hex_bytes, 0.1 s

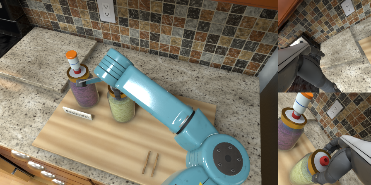R -73 517 416, -1 100 1, 2 -1 100, 66, tips 14 6 124, 24 86 125, 5 86 125. L -471 376 402, 0 100 0, 8 0 -100, 96, tips 15 12 123, 21 -106 124, 4 -106 125. Camera 702, -1 80 60, 100 1 0

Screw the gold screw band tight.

8018048017F07F98E5786800800800800800800800800800800800800800800800000800800800800800800800800800
